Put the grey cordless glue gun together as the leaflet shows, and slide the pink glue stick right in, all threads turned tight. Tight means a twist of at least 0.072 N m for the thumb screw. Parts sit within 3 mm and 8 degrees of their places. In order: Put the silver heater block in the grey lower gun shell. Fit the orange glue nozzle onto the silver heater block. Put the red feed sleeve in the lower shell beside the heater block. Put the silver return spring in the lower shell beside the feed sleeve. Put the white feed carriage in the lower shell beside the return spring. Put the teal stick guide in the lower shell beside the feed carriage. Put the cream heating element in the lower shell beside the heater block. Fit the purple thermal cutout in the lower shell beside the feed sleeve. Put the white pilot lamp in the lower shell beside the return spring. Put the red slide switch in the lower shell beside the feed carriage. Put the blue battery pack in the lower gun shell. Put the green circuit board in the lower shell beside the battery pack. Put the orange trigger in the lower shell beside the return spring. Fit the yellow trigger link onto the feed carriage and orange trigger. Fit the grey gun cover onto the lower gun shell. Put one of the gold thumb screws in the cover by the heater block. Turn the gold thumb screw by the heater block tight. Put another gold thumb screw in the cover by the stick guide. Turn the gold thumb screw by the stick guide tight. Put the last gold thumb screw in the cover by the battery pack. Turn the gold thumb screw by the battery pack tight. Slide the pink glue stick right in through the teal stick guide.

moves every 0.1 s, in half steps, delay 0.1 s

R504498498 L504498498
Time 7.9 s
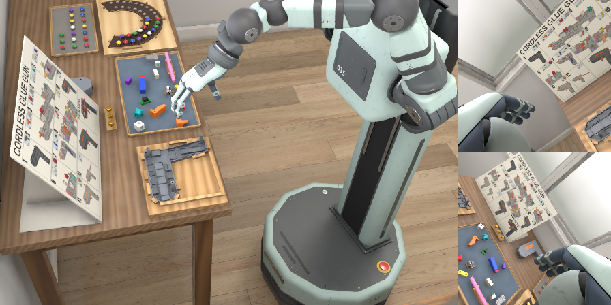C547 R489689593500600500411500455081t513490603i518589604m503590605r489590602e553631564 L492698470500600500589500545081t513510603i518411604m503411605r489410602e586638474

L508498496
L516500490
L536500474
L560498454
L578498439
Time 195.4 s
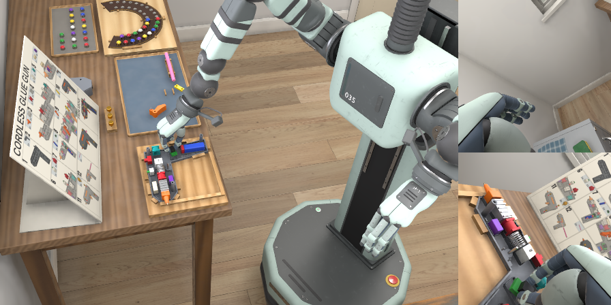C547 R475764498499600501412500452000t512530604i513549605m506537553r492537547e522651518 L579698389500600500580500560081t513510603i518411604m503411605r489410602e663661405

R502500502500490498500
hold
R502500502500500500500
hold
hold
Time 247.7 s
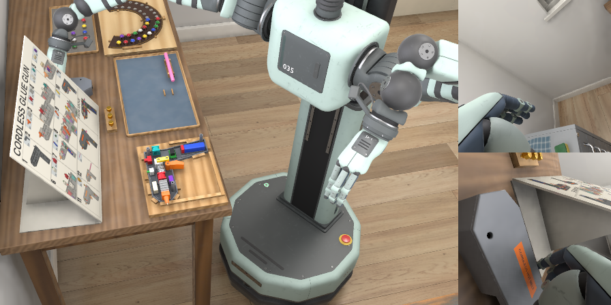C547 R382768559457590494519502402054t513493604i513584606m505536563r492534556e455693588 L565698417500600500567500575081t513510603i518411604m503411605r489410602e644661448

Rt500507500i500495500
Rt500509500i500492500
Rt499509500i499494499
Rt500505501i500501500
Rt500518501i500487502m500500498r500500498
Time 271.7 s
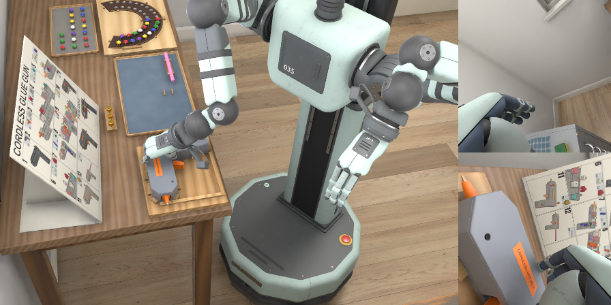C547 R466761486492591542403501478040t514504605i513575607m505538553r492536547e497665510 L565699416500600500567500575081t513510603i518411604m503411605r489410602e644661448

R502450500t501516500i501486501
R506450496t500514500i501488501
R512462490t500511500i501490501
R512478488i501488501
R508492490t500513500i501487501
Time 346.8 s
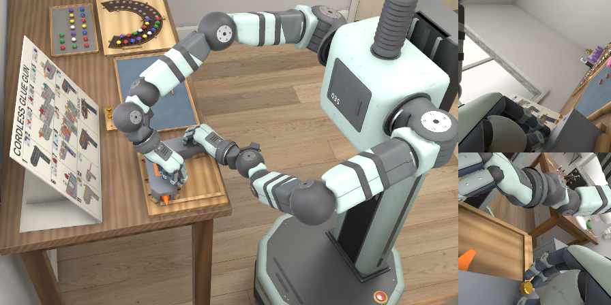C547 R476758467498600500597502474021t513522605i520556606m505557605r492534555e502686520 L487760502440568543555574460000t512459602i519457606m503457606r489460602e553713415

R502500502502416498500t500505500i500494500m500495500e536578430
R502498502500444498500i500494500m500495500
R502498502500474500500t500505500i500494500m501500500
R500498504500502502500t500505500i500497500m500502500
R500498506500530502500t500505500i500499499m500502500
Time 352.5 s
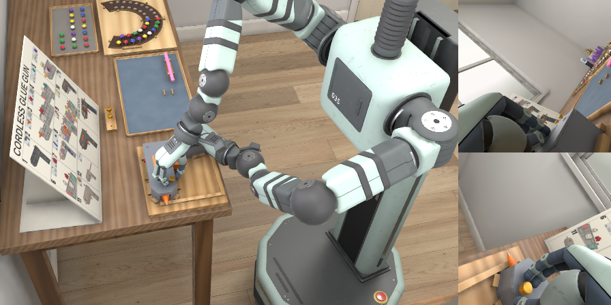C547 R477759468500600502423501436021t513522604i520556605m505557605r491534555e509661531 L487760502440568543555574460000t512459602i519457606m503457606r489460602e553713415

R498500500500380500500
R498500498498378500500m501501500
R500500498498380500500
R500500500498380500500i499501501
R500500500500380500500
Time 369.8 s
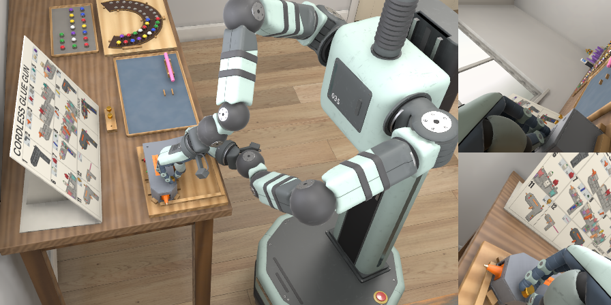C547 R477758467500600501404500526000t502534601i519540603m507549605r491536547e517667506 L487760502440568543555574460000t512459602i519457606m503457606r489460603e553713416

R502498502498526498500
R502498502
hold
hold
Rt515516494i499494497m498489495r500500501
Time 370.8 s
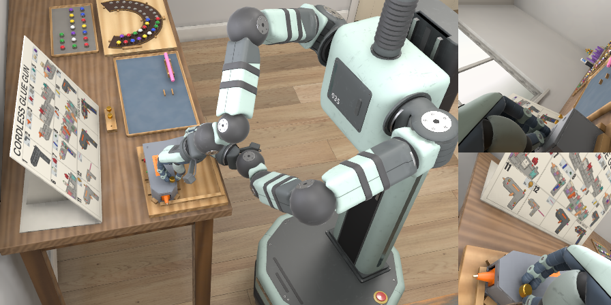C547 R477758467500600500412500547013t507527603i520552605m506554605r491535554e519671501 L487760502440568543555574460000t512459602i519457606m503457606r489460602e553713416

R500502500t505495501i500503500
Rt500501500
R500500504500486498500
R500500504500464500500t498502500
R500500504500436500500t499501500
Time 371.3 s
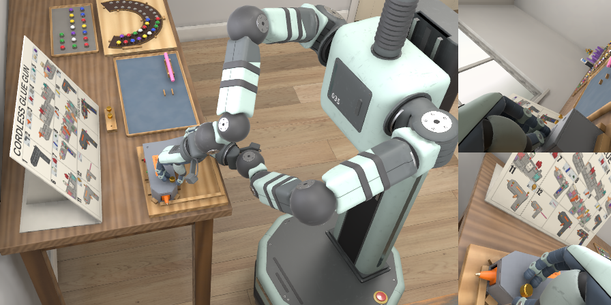C547 R477758467501600501408500540023t513522604i520557605m505557606r491534556e519670502 L487760502440568543555574460000t512459602i519457606m503457606r489460603e553713416

R500500504500408500500e469462580
R500500504500390498500
R500500502500386498500
R500500502498386500500
R498500502498384500500
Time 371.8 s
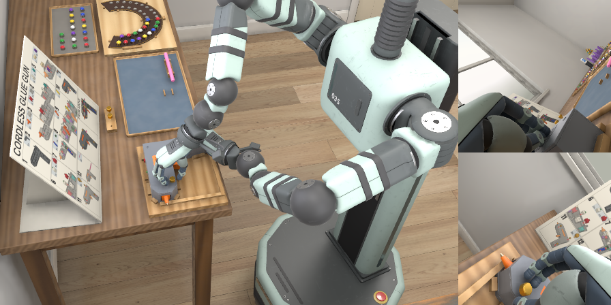C547 R477758468501600502411502455022t513522605i520557605m505556606r491534556e512661522 L487760502440568543555574460000t512459602i519457606m503457606r489460603e553713415

R498500502498396500500
R498500500498418500500
R498500500500448500500
R500500500500476500500
hold
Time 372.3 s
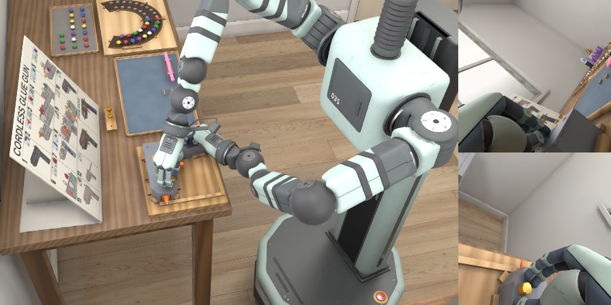C547 R477759468500600501462501407022t513522605i520557605m505556606r491534556e506664539 L487760502440568543555574460000t512459602i519457606m503457606r489460602e553713415

R500500502
R498500502500500500500
hold
R500500500
hold
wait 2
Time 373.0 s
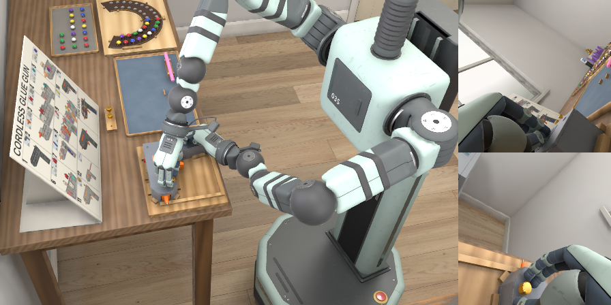C547 R477759468500600501463501407022t513522605i520557605m505556606r491534556e506664540 L487760502440568543555574460000t512459602i519457606m503457606r489460602e553713415

R500500500
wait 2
Rt500503500i500498501m500496500
R502500502500500498500t500505500i500496501m500494500
Rt500505500i500495500
Rt500505500i500493500m500494500
Rt500505500i500494500m500494500
R500500500500502500500t500504500i500494500m500494500
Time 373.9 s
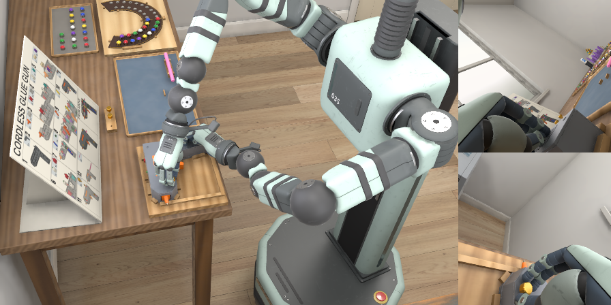C547 R477759468501600501463501407011t513527605i520552606m505550606r491534556e506664540 L487760502440568543555574460000t512459602i519457606m503457606r489460602e553713415

R500500502502512500500t500501499i499498499m500498499
R500502502502526500500t501512496i498494498m500494497r500500499e502498492
R500502502500544500500t502521491i498490495m499490493r500500497
R502500502500560500500t503526488i497486494m499487492
R500500500500566500500
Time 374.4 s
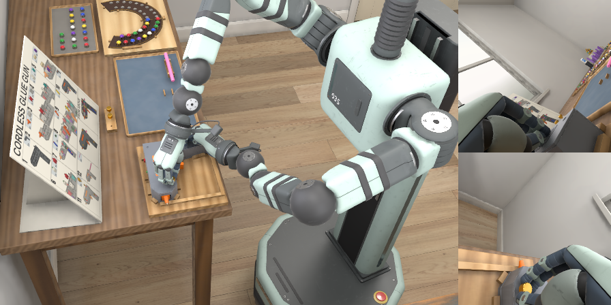C547 R477759468501600502447502415006t512529604i520549606m505547605r491534554e506663538 L487760502440568543555574460000t512459602i519457606m503457606r489460602e553713415

R500498498500566500500t505524489m499489494r500500498
R500498498500564500500m498488494r500500498
R500500500500566500500t508524489r500500498
R500498500500568500500t510524489m498487493r500500498
R500498500500566500500
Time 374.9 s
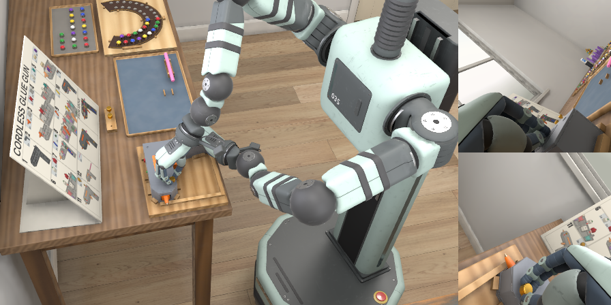C547 R477759468501600501409502459004t507531603i519547605m506548605r491534551e511661524 L487760502440568543555574460000t512459602i519457606m503457606r489460602e553713415

R500500500500566502500t513524489i498489495r500501498
R498498500500566502500m501490495r500501498
R498498500500568500500t510522490m502490495
R498498500500566500500
R498498500500554500500r500501499
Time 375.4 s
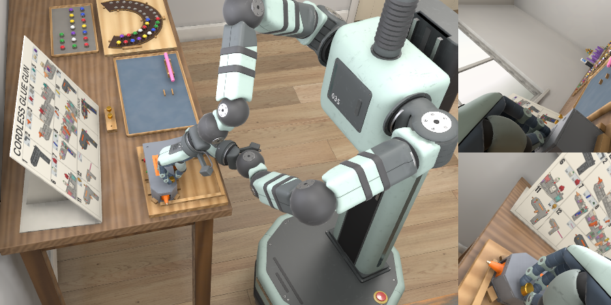C547 R477758467501600501401501517000t504534602i520546604m503545604r491535548e517666508 L487760502440568543555574460000t512459602i519457606m503457606r489460603e553713415

R500498500500538500500
R500498500500520498500t512520491i497489496m500488494r500501499
R500498500500508498500
hold
hold
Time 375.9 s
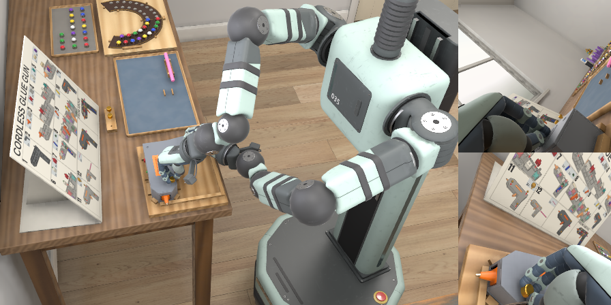C547 R477758467501600501411500545000t501536601i520544604m502545604r491536547e519671501 L487760502440568543555574460000t512459602i519457606m503457606r489460603e553713415

hold
hold
R500496502
R498496504
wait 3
Rt513518493i498492496m503491495r500500501
R500496502t512506499i499500499m503498498r500499504
Rt510492503i500509501m503508501r500500506
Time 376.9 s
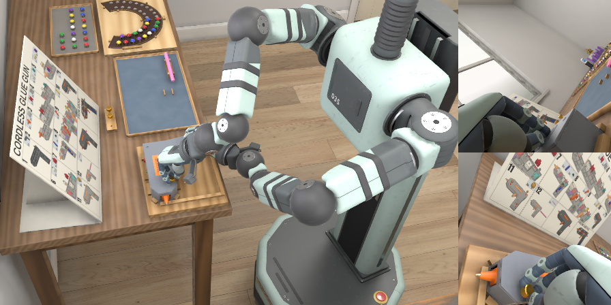C547 R477758467501600501411501545000t501535601i520544604m502544604r491536547e519671502 L487760502440568543555574460000t512459602i519457606m503457606r489460603e553713415

Rt509488503i500512501m502511501r500498507
Rt510487502i500510500m501512501
Rt509490501i500506500m501506500
Rt504496500i500502500m501502500
Rt500500501
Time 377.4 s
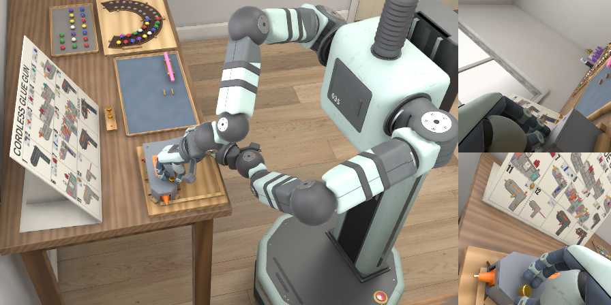C547 R476758467501600501411500545022t513522604i520557605m505557605r491534555e519670502 L487760502440568543555574460000t512459602i519457606m503457606r489460603e553713415

R500500504500488500500t498502500
R500500504500466500500e484484530
R500500504500438500500
R500500504498414500500
R500500504498400500500
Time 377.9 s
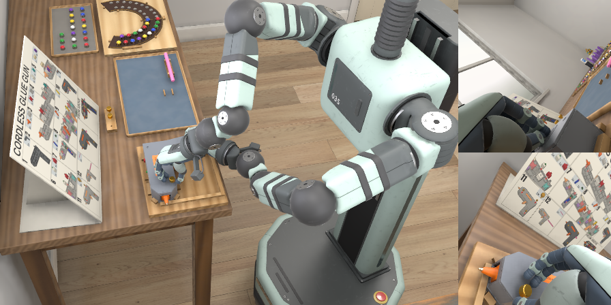C547 R476758467501600501403501523022t513522604i520557605m505557605r491534555e517667507 L487760502440568543555574460000t512459602i519457606m503457606r489460603e553713416

R500500504500396500500
R500500502500408500500
R500498502498428500500
R500498502498452500500e480508552
R500498500500478500500
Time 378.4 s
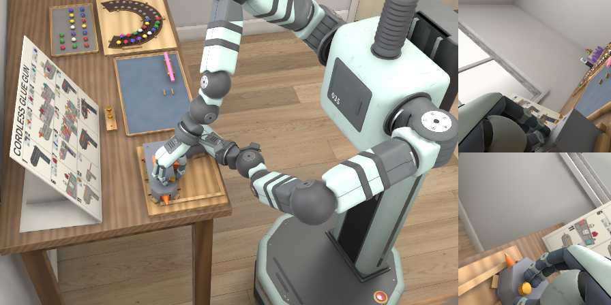C547 R477758468500600502417501445022t513522604i520557605m505557605r491534555e510661529 L487760502440568543555574460000t512459602i519457606m503457606r489460603e553713415

hold
hold
hold
hold
hold
R500504502
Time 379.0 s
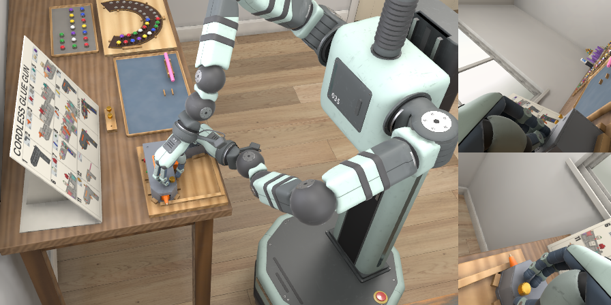C547 R477758468500600502423501437022t513522604i520557605m505557605r491534555e509661532 L487760502440568543555574460000t512459602i519457606m503457606r489460603e553713415

hold
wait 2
Rt500503500i500497500m500497500
R502498500t500504500i500495500m500495500
Rt500504500m500495500
Rt500504500i500495500m500495500
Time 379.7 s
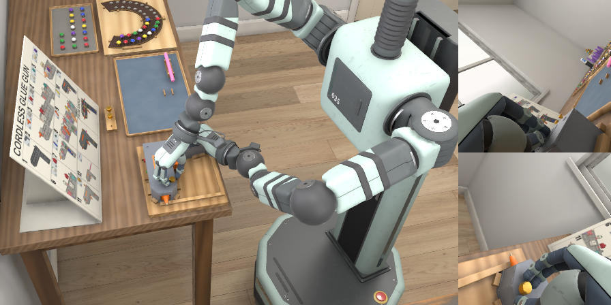C547 R477759468500600502422501437017t513524604i520554605m505554605r491534555e509662532 L487760502440568543555574460000t512459602i519457606m503457606r489460603e553713415

Rt500504500i500495500m500495500
R500500502500502498500t500504500i500495500m500495500
R500500502500516498500t500504500i499500500m500499500
R500500500500532500500t500505498i499497498m500497498
R500502500500542500500t501515495i498491497m499493496r500501498
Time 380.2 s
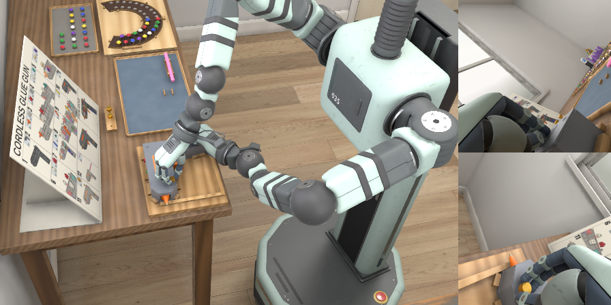C547 R477758468501600501420502440008t513528605i521550606m506549606r491534555e509661531 L487760502440568543555574460000t512459602i519457606m503457606r489460602e553713415

R500500500500542500500t503523490i498487495m499488494r500500497
R500500500500526500500t503518493i498490497m499491496
R500500500500510502500t504516493i498492497m500493497r500500498
Rr500500498
R500500502500500500500t505516494r500500498
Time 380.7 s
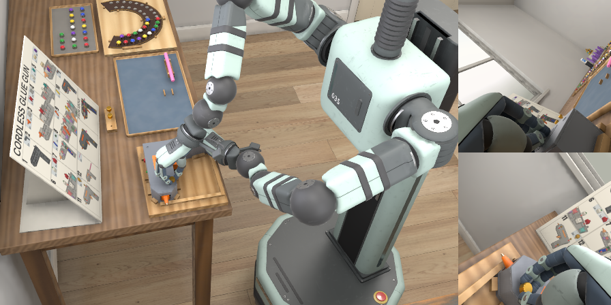C547 R477758468501600501407501464005t510530604i521548605m505547605r491534552e511661523 L487760502440568543555574460000t512459602i519457606m503457606r489460603e553713415

R500500502500502500500
R500500500500512500500t506517494r500501498
R500500500500522500500t506518493i498491496m499492496r500501498
R500500500500528498500t506521491i497490496m499491495r500501498
R500500500500526500500t506518493i497491497m499492496r500501498
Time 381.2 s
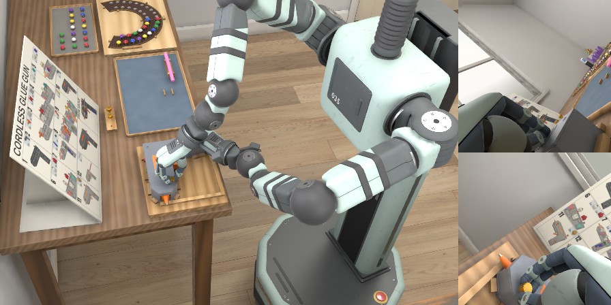C547 R477758468501600501404501471005t511530604i521548605m506548605r491535549e512662521 L487760502440568543555574460000t512459602i519457606m503457606r489460603e553713415

R500498500500518500500t507521491i497491496m499490495
Rt508523489i498489495m499489494r500501499
Rt508524489i498488495m499488494
hold
R500500500500502500500t509524489
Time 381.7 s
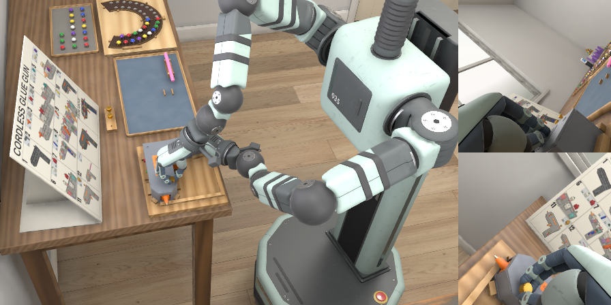C547 R477758468501600501401501484005t510530604i521547605m507548605r491536547e513662517 L487760502440568543555574460000t512459602i519457606m503457606r489460603e553713415

R500500500500512500500
R500500500500522500500
R500500500500528500500
R500500500500528500500
R500498500500518500500
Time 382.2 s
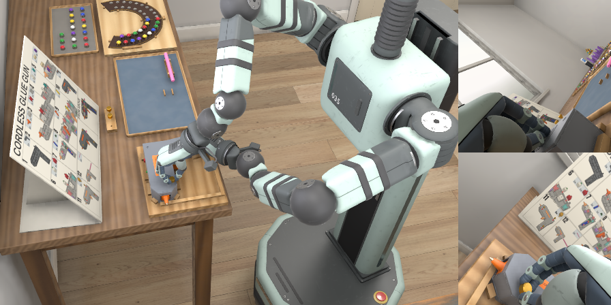C547 R477758468501600501400501499005t510530604i521547605m507548605r491536547e515664514 L487760502440568543555574460000t512459602i519457606m503457606r489460603e553713415

Rt511524488m497487493
hold
hold
R498498500500512500500t512524489m500492496
R496498498500524500500t512523489i496487494m501494497
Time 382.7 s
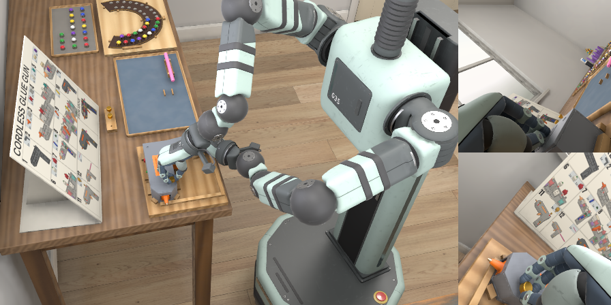C547 R477758468501600501400501505002t510532603i521548605m504544603r491536547e515664512 L487760502440568543555574460000t512459602i519457606m503457606r489460603e553713415

R496498498500530500500
R496498498500528500500
R498498498500518500500
Rt514523488m500492496
hold
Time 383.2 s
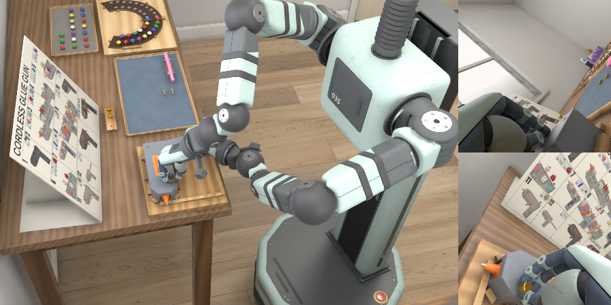C547 R477758468501600501403501525002t509532603i521547605m505546604r491536547e517667507 L487760502440568543555574460000t512459602i519457606m503457606r489460603e553713415

hold
R496498498498512500500
R496498498500524500500i495486494
R496498498500530500500
R496498498500528502500t515524488
